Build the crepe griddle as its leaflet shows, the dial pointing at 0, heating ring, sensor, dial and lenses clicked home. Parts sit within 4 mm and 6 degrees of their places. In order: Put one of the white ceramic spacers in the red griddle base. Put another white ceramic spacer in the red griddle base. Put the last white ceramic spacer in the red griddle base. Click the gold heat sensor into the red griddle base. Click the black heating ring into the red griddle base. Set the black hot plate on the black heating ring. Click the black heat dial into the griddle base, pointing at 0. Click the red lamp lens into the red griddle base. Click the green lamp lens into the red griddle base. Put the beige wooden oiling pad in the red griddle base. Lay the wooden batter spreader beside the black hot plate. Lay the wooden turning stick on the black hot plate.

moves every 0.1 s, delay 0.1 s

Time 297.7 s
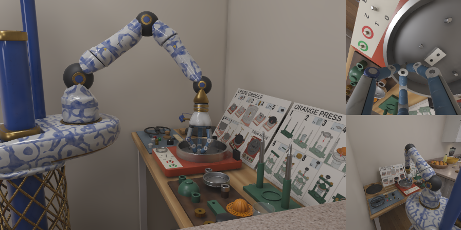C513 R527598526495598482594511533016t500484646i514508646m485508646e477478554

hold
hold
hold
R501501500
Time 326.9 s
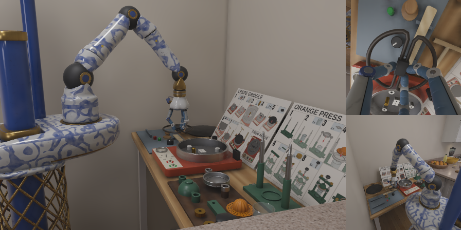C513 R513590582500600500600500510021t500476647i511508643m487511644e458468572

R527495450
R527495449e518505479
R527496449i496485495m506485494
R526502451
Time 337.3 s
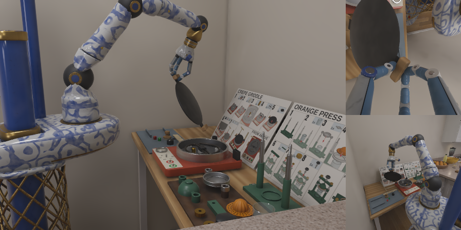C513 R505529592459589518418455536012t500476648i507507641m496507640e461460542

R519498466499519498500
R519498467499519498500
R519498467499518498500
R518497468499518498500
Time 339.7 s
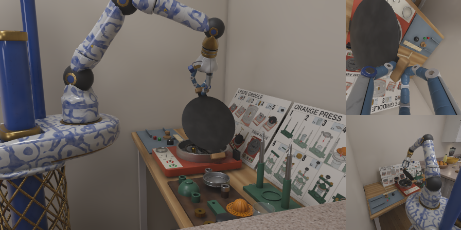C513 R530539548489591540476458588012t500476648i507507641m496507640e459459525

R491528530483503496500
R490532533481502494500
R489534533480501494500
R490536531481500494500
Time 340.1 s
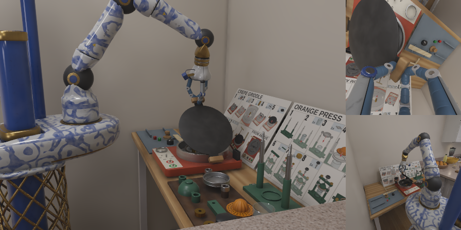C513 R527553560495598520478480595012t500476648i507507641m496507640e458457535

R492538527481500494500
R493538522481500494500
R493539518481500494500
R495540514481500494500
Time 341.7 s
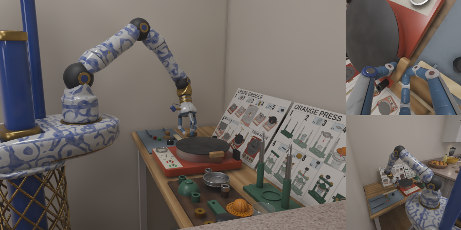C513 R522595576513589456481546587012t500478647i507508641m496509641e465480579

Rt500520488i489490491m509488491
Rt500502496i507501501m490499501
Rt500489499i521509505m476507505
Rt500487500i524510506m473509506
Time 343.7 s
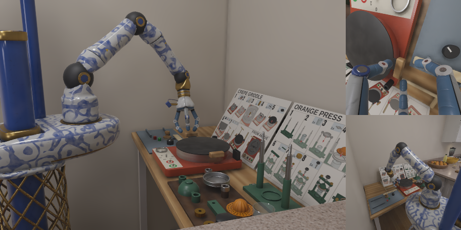C513 R518589579510593464507536593053t500466646i530518647m470517647e461474577

R485505510510522495500
R484505511509522495500
R484506511509522496500
R484507511509522498500
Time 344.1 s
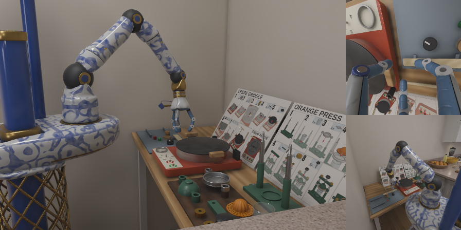C513 R511592584507596475541520589053t500466646i530518647m470517647e458471577

R484507511508522499500
R484508511508522499500
R485508510508523499500
R486508509508523500500
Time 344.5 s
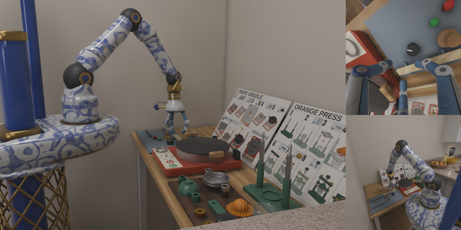C513 R504595590503599485569509572053t500466646i530518647m470517647e456470577

R487509509508522500500
R489510507507520500500
R493509504506516500500
R496507502504511500500
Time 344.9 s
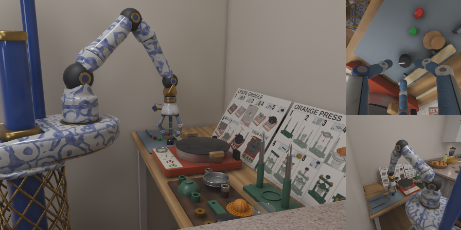C513 R498600594500600497591501542053t500466646i530518647m470517647e457471577

R499504501502506500500
hold
hold
hold
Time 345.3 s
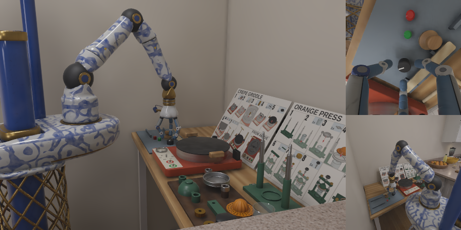C513 R497602595500600500594500535053t500466646i530518647m470517647e458471577

hold
hold
hold
hold
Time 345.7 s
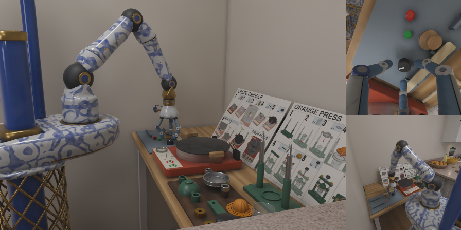C513 R497602595500600500594500535053t500466646i530518647m470517647e458471576

R503512499500498500500t500505500i495497500m505497500
R504522499500496500500t500511500i490494500m510494500
R503516499t500511500i490494500m511494500
R501505500501499500500t500512500i490494500m511494500
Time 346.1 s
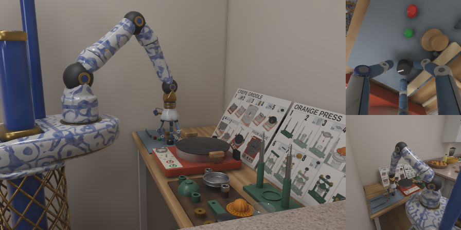C513 R498607595500600499593500538045t500470646i527515647m474515647e461475577

R500501500t500503499i496498498m505497498
Rt500508496i488493494m512493494
R500499499t500515493i480488489m520488488
R500496499t500519491i477487487m523487486
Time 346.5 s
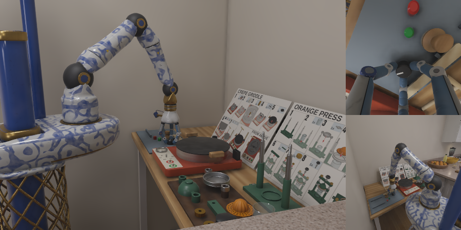C513 R499608595500600500592500539029t500478646i520511646m481511646e462475577

R500489500
R500482499500498500500
R499482494500490500500
R499486487500481500500t500517492
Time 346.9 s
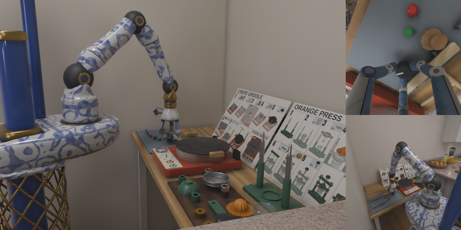C513 R499604594500600500592500540028t500478646i520511646m482511646e460472576

R499489479500475500500
R498491473500471501500
R498493469500470501500
R498495467500470500500
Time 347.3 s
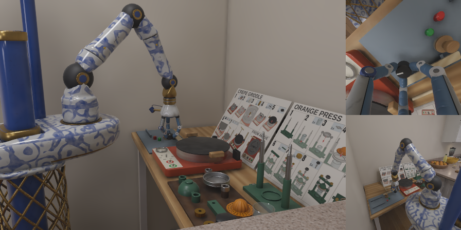C513 R498598586500600500572499570028t500478646i520511646m482511646e460467566

R498495467500470500500
R498495466499469501500
R498496466499469501500
R498496467500470500500
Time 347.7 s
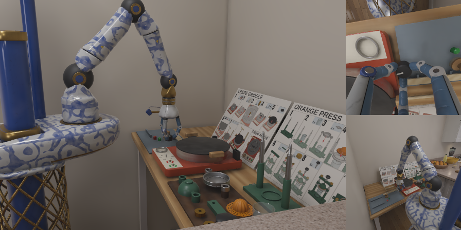C513 R497596569500600500526500596028t500478646i520511646m482511646e462462550

R497496466500470500500
R497496466500470500500
R498496466500469500500
R498496466500469501500
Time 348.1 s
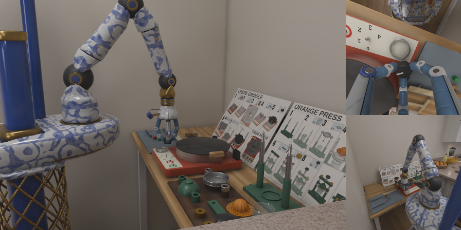C513 R496595555501600500486500599028t500478646i520511646m482511646e462460540

R498497467500470501500
R498498469500470500500
R499501472500470500500
R499504475500472500500
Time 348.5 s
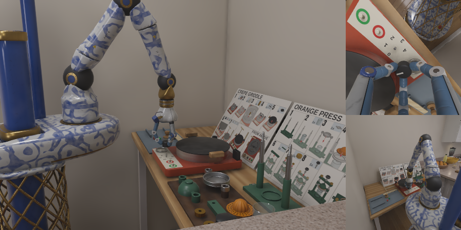C513 R495594539500600500438500578028t500478646i520511646m482511646e460460524

R499506483500478500500
R499507491500484500500
R500504496500492499500
R500501499
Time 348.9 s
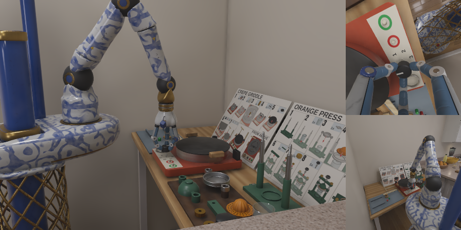C513 R495596532500600500417499556028t500478646i520511646m482511646e461461518

R499500500499500500500
hold
R500500501500500500500
R500500500t500518491m521488488
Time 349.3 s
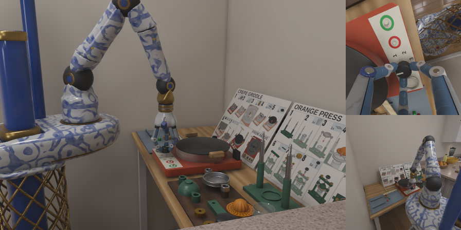C513 R494596532500600500417500555028t500478646i520511646m482511646e461461519

R502501497500501500500
R503502495500502500500
R502503497500502500500
R500503499
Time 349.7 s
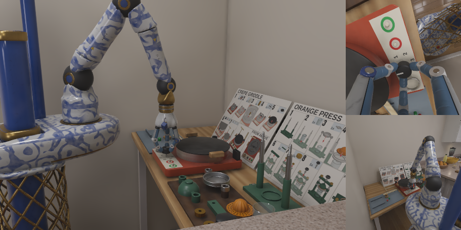C513 R495597531500600500418500557027t500479646i520511646m482511646e461462518

R500504500
R500505500
R500506500
R500505500
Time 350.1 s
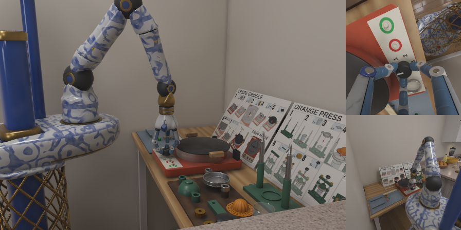C513 R495599531500600500418500557027t500479646i520511646m482511646e463463519

R500503500
hold
hold
R500502500
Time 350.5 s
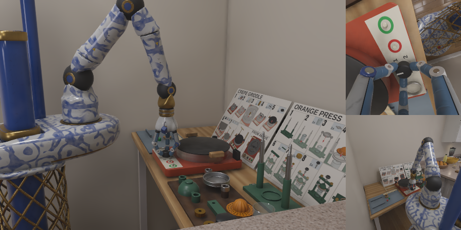C513 R495601531500600500418500557027t500479646i520511646m482511646e464464519

R500505500
R500506500
R500508500
R500510500
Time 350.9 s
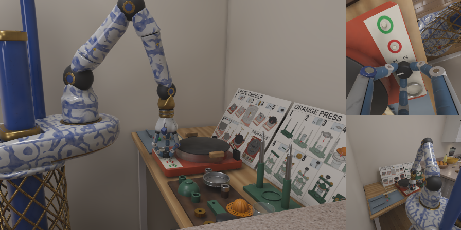C513 R495602531500600500418500557027t500479645i520512646m482511646e465465519

R500510500t500516493m522487487
R499505500
R499500500
R500498500
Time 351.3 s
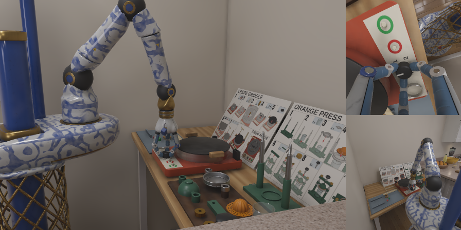C513 R495602531501600500418501557027t500479645i519512645m482511645e466465520

R500497500
hold
hold
Rt500513494i483490491m517490491
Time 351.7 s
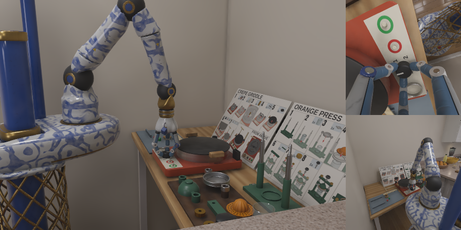C513 R495602531500600500418500557028t500479645i520512646m481511646e465465519

R500499500t500504498i494496497m506496497
R500498500t500499500i501500500m499500500
R500496500t500499500i501501500m499501500
R500490500t500498500i501501500m499501500
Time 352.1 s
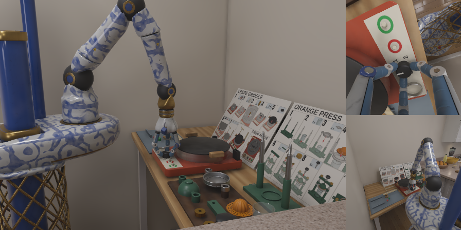C513 R495601531500600500418500557030t500478646i521512646m480511646e465465519

R499484502501501500500t500498500i501501500m499501500
R497483513500507500500t500497500i502501500m497502500
R494485527500514500500t500496500m496502500
R491491542500517501500i502501500
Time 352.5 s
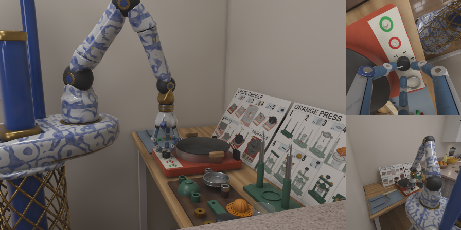C513 R495595533501600500421500561034t500475646i522513646m479513646e460461520

R489498550500518501500t500497501
R488503554500518501500
R488505555500518500500
R489505555500518500500i501500500
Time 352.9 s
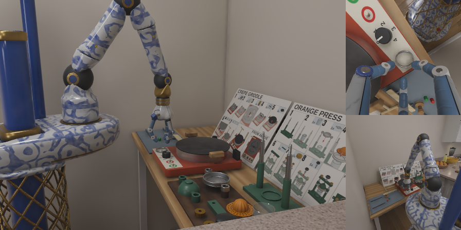C513 R490594555500600500440500580040t500471646i524514646m476514646e460459536

R489505555501518500500m499500501
R488505554501518500500
R488505554500518500500
R489505554500518500500e491509541
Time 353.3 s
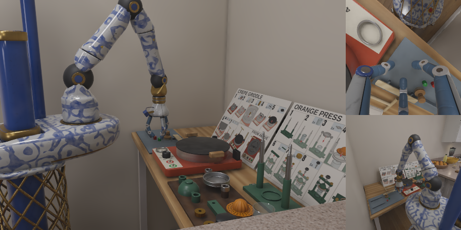C513 R485596582500600500468500595042t500471647i525514646m475514647e458462559

R489505554501518500500e490510540
R489506553501517500500e490512537
R490509548500517500500e491514534
R492511535500514499500e495514526
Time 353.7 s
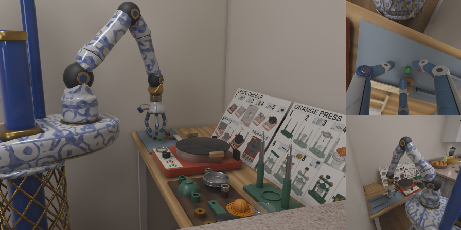C513 R481598603500600500491500600042t500471647i525514646m475514647e455466572

R495512522501510499500e498512518
R498508510501506500500
hold
hold
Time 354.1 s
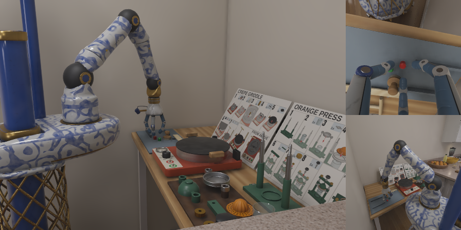C513 R478603615500600500508500600042t500471647i525514646m475514647e454471581

hold
R501511498t500506500i496498501m506497500
R503520498t500512500i491495501m511494500
R503515499t500512500i490495500m512494499
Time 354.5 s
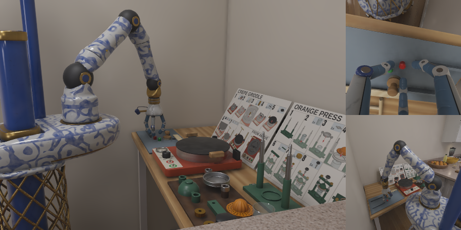C513 R478605614500600500508500600040t500472647i525514646m475514647e454472582

R501505499t500513500i488494500m512493500
Rt500503499i496498498m504498498
Rt500506497i492495496m508495496
R500499500t500509495i488493493m512493493
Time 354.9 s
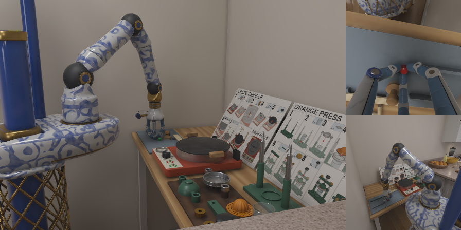C513 R479609614500600500508500600014t500486647i514509647m487507647e456475583

R500497500t500511495i486492493m514492493
R500489500m513493493
R500481498500501500500
R502475490500508500500
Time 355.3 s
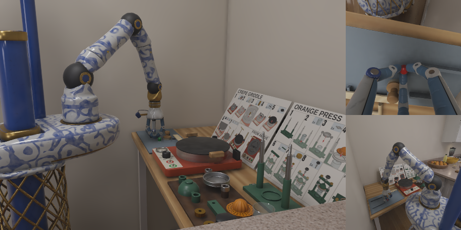C513 R479607614500600500508500600012t500487646i513507646m489506646e455474582

R505474478500515500500
R508480463500520500500
R511488450500522500500
R512493444500522500500
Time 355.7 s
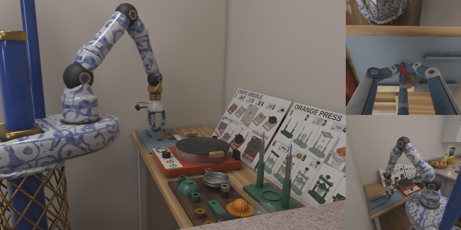C513 R481597604501600500528499596012t500487646i513507646m489506646e452465574

R512496442499522501500
R511497442499521501500
R512497443499521500500
R512497442499521500500
